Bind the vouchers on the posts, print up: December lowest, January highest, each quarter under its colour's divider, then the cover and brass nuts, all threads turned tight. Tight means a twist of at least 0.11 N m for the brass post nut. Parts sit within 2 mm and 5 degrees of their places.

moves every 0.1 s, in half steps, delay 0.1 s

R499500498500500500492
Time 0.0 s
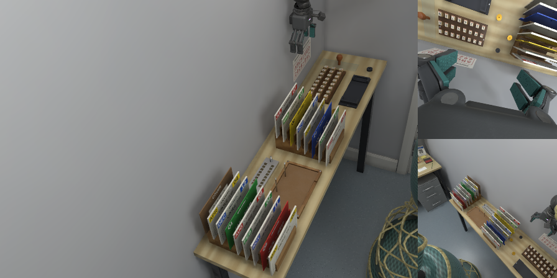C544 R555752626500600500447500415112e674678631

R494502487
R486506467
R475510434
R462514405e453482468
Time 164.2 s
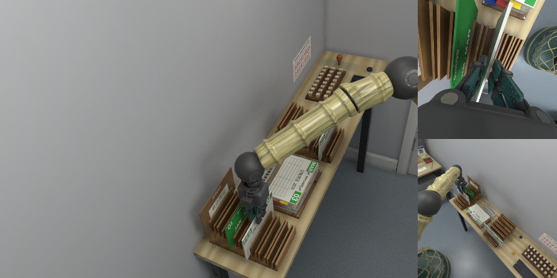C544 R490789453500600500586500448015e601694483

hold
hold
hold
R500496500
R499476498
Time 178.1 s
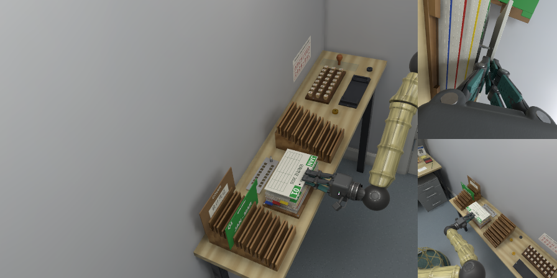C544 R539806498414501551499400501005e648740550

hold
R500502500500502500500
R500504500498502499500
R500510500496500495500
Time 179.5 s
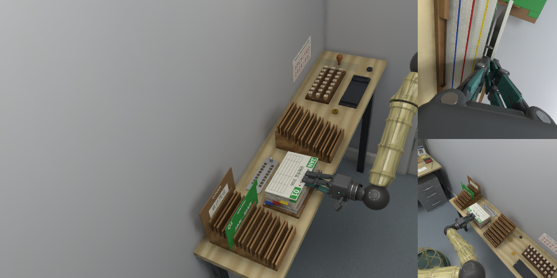C544 R539808498415507552494400504005e648740551

hold
R500494500500500500510
R505490496502500499509
R529490479504498499500
R547492459507492496500
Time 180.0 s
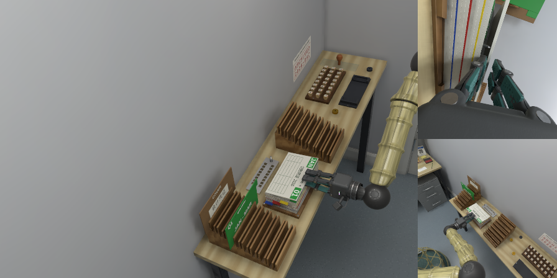C544 R540807497415507552494400503015e648739550

R533480449519474488500
R503466445534458480500
R475460451541450476500
R455460459544446473500
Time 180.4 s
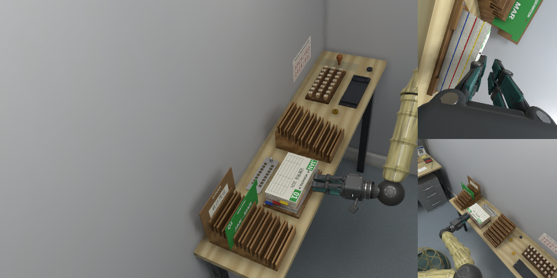C544 R545802487406508533485403483015e654730549

R445460468544444471500
R442460471544444471500
R440458472544444471500
R438460472544444471500
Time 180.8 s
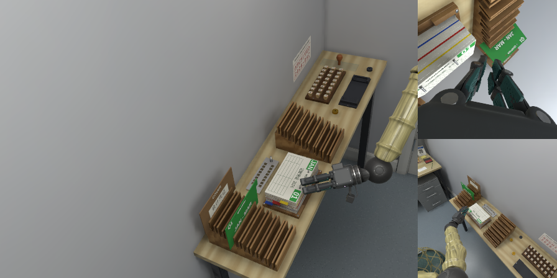C544 R533793479403523498482418446015e662709542

R436460475544442473500
R435460477544444473500
R436460479546446470500
R436460475546446470500
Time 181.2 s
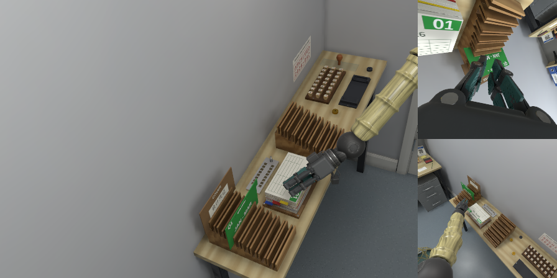C544 R519785474417547471497444417015e661693530

R437460477544446473500
R436464481542446473500
R436464479542446473500
R437464477544446473500
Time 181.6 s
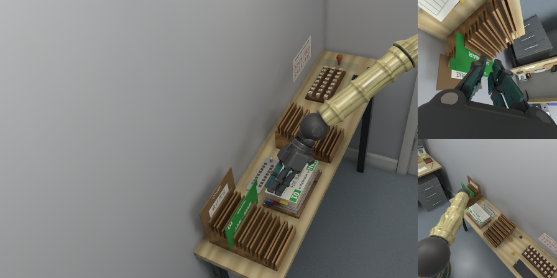C544 R505777469443573462526472408015e648689521

R439468476544446473500
R438470478544446473500
R436476481544446473500
R438482478544446473500
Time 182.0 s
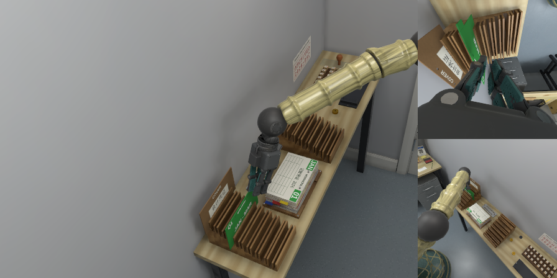C544 R492769464475593473559493420015e625690507

R440498480543450475500
R445514483538456479500
R463528488525470485500
R481532493514484492500
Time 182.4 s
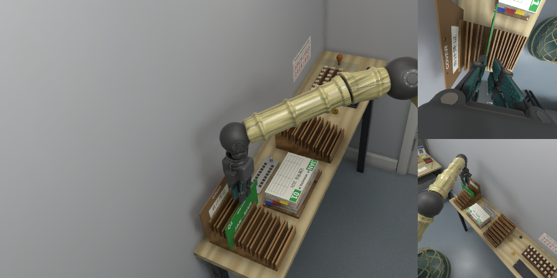C544 R479770460497600495583500445015e601695484

R496520499
R500506500502498501500
hold
hold
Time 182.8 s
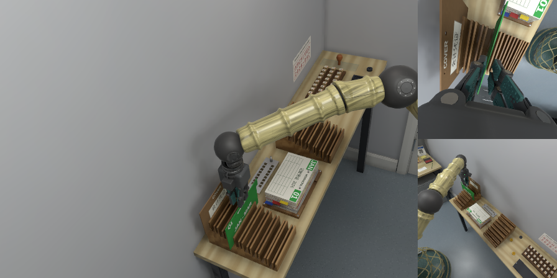C544 R478773460499600500586500449015e596698480

R500502500
R501500502
R501500502
R502500501
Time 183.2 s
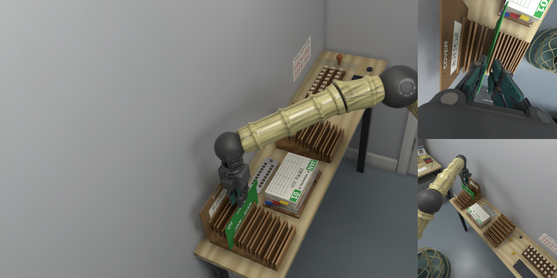C544 R478773460499600500586501449015e596698480

R502500501
hold
hold
hold
R499510498
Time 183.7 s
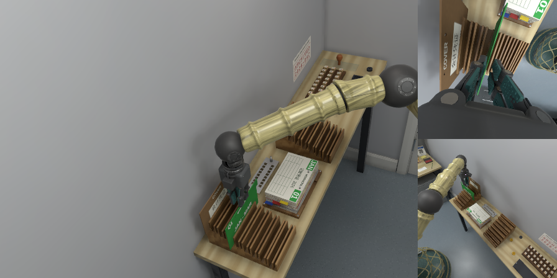C544 R478773460499600500586501449015e596698480

R499522498499502498500
R498532501
R498534501
R502526499
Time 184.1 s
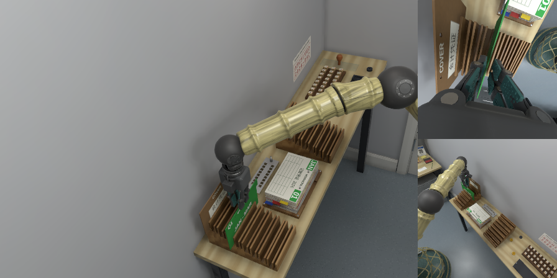C544 R478778460500600500585500448015e595699480

R501514498
R499506498
R500502500500500500485
hold
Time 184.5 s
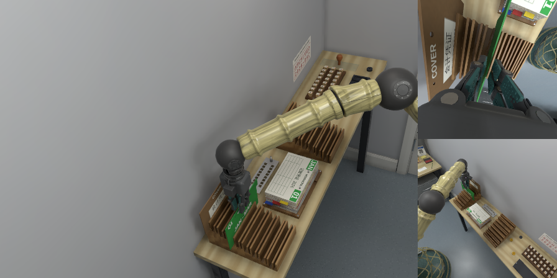C544 R478782460500600500585500448015e594701481

hold
hold
R500496500
R500476500
R502450499
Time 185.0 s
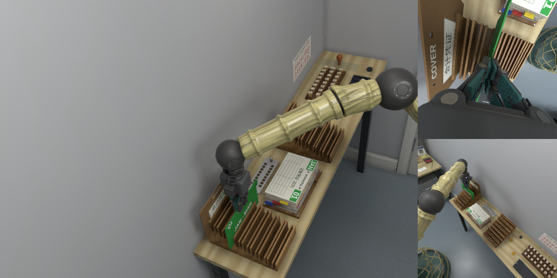C544 R478781460500600499585500448002e595701481

R509418502495506504500e524474505
R518398505488514508500e542464523
R536410517473534516500e576456561
R553442524461548524500
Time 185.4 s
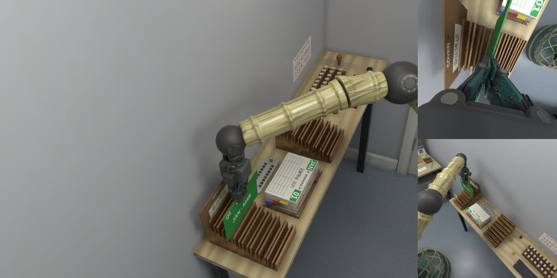C544 R480766461497600495583500445002e600695482

R558476529454552528500
R558496529452552528500
R557510525454552528500
R557516525454554528500
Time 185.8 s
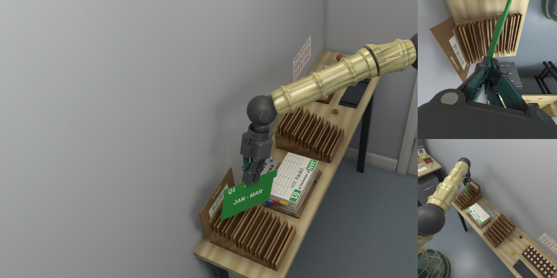C544 R491758467472591471558492419002e625687504

R556520530452554528500
R555524532452554528500
R553528531454554528500
R554530528454552528500
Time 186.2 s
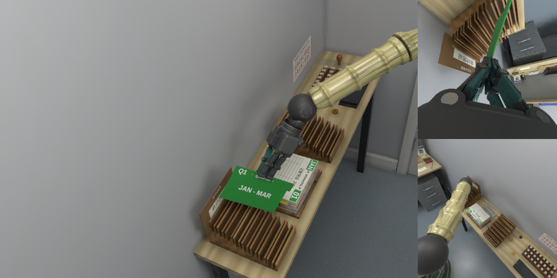C544 R503762473440569460526470408002e650688521

R552530529454552528500
R551532531454552528500
R550534529454554528500
R548536530454554528500
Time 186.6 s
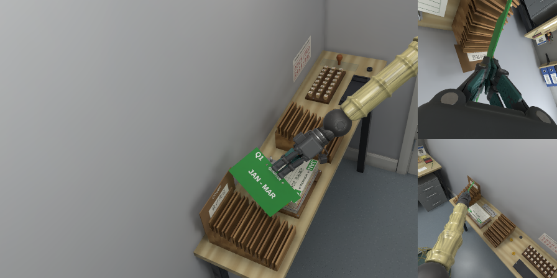C544 R514769480414541471500441419002e666692531

R547538532456554527500
R545542535456552527500
R547546532456552527500
R547550532454554530500
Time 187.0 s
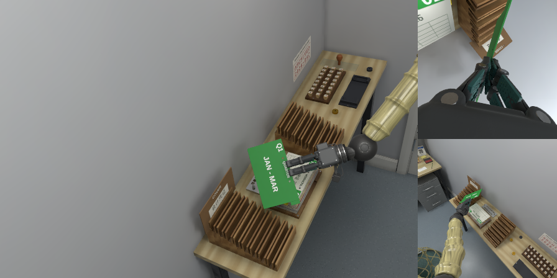C544 R525777487401517499486416448002e670704540

R545560533454554530500
R542570531458552529500
R537582527464546525500
R528588519470536519500
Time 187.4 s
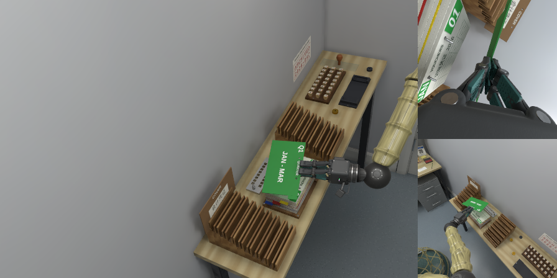C544 R536790494406503535491402484002e659724549

R515572510483522513500
R506546505492512507500
R499522498
R497506497
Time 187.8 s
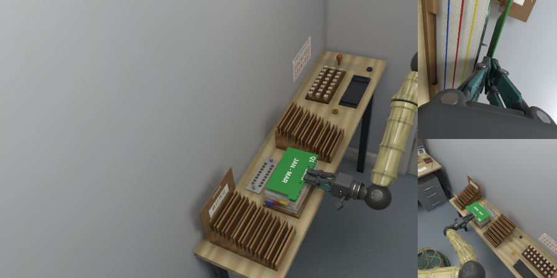C544 R540805498415500552500400500002e648740550

R498500499
hold
hold
R500502500499498498500
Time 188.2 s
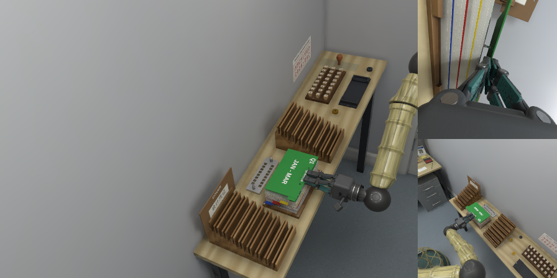C544 R540806497415501552500400501002e647740550

R498504501499498496500
R498508501498498492500
R500510500496500493500
R501506498496500495500
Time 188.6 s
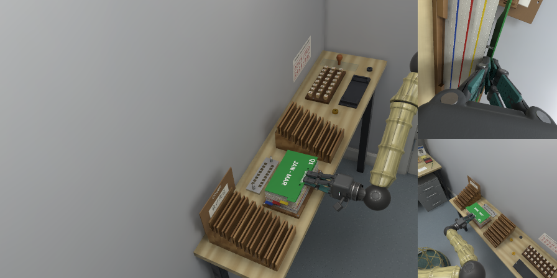C544 R540807498414505551496400502002e648740550

hold
hold
R499498498500500500510
R503494497500498500506
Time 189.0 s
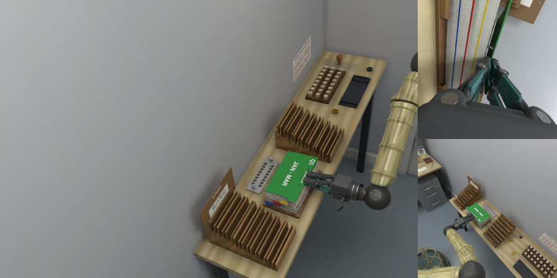C544 R540808498414506551494400503002e648739551

R525492480503496497500
R541492461508490493500
R521474450523472485500
R484458453535456477500
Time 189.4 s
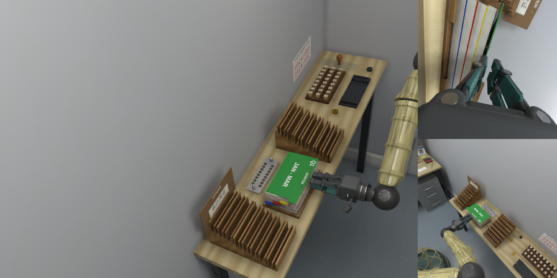C544 R545805492411507546491400498012e650737551

R456452463543448475500
R440452472544444473500
R429452479544444471500
R425450480544446471500
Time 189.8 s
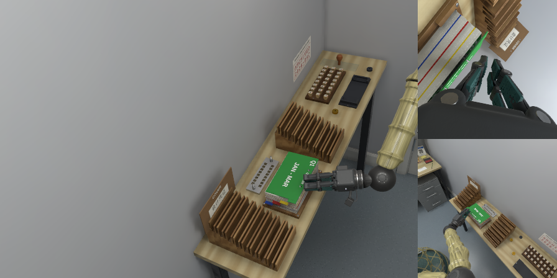C544 R535795484402515513481410461012e660718546

R424450480544444473500
R422450483542444473500
R421452487544446471500
R421452487544446471500
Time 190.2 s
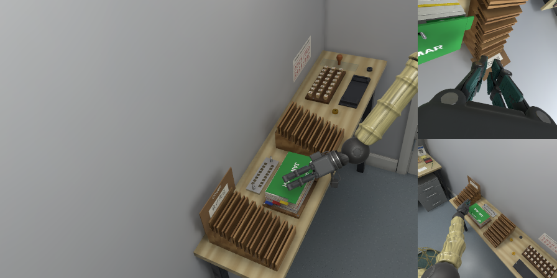C544 R519785480408535481488431428012e662699535

R421450485544444473500
R421454487544446473503
R422456489544446473500
R421456485544446473500
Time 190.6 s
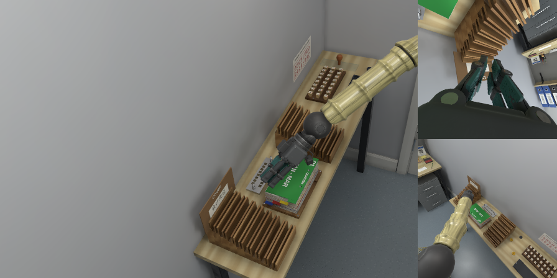C544 R501775478430562464511460409015e652692526

R421456485542446473500
R423458487542448473500
R421460487542448473500
R421462487542448473500
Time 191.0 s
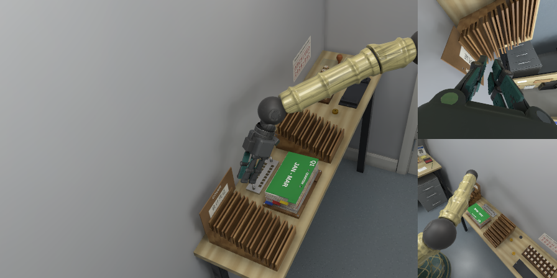C544 R484766475460585465543484411015e628695515

R426470490541450476500
R431478491539454478500
R437488491538458479500
R438504489536460479500
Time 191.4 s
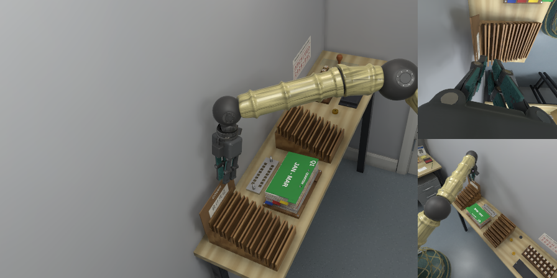C544 R469759473487598482572497431015e600702491

R447518490530466483500
R465528495520478490500
R485526500511490495500
R497514503
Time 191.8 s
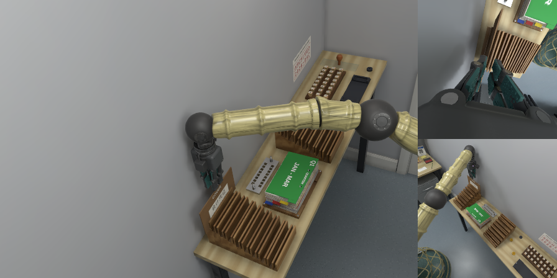C544 R459763471500600499585499448015e580716470

hold
R500500500501500502500
hold
R501498504
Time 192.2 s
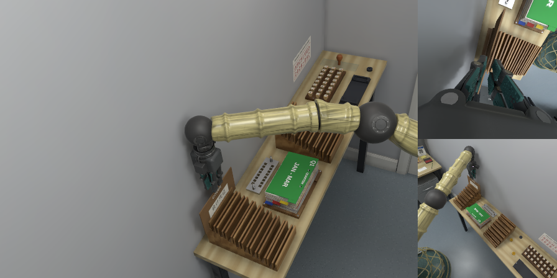C544 R459764471500600500586500448015e579717468

R501504502
R501514502
R502522501
R501530502
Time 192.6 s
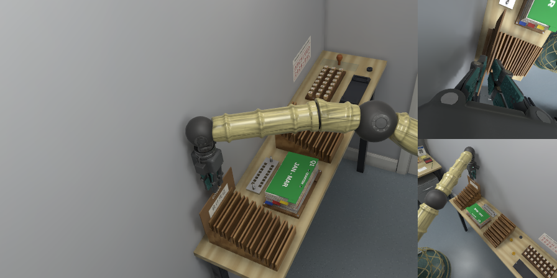C544 R459766471500600500586500448015e579717469

R500532500
R500524500502498499500
R500512500
R501504498
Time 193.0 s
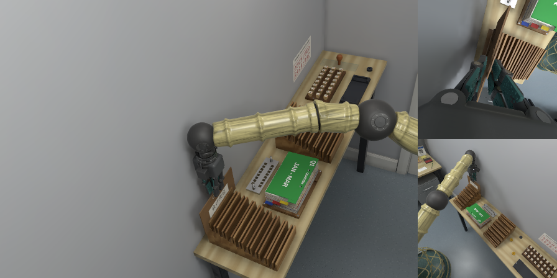C544 R459772472500600501586500449015e580718471

R501502498500500500485
R500500500
hold
hold
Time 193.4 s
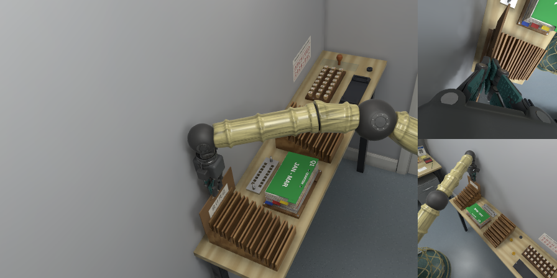C544 R459773472500600501586500449002e580718471

R500490500
R500470500
R504440499497504503500
R513408501493510506500
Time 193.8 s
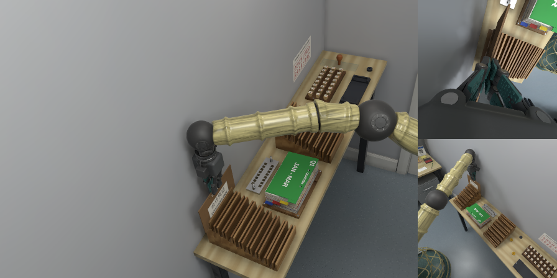C544 R459768472500600500586500448002e580718470

R525402507486518510500
R541428511473532516500e575420559
R552464514464538521500e604398572
R559488516459544524500e622398577
